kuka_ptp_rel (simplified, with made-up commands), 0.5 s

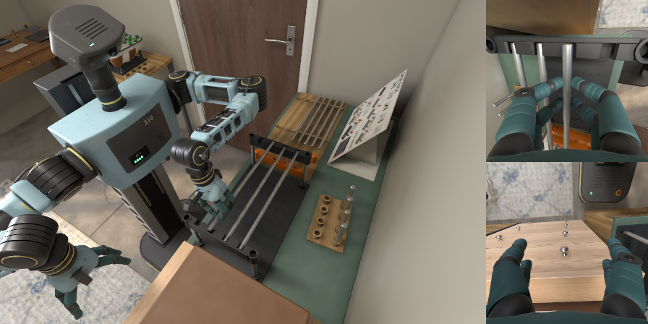R joints 139 96 -113 135 -74 112 133, 302 -341 255, 0 0 -100, 0 100 0, 112, tips 19 -66 131, 19 66 131, -19 66 131, -19 -66 131. L joints 96 14 -85 106 82 -95 94, 419 -28 211, 26 0 -97, -96 -6 -26, 6, tips 19 11 130, 19 -11 130, -19 -11 131, -19 11 131. Torso joints 619. Base. Camera 707 -274 835, -41 52 -75, 83 55 -7

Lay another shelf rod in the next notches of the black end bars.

L: PTP_REL {A1 -0.95, A2 -1.40, A3 -1.78, A4 -1.07, A5 -1.15, A6 -0.19, A7 0.13}
L: GRIP(0.0)
